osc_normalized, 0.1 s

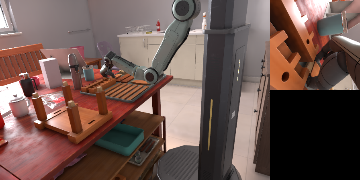R 746 -2 24, 11 -56 -82, 98 19 0, 27, tips 20 24 148, 20 88 150, 8 52 79, -13 49 71. Base. Camera -407 902 469, 65 -66 -36, -73 -68 -9

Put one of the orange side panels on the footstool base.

[0.000, 0.000, 0.039, 0.000, 0.000, 0.000, 0.80, 0.000, 0.000, 0.000, 0.000, 0.000, 0.000, 0.000, 0.007, -0.006, 0.000, 0.005, -0.009, 0.000, 0.000, 0.000]
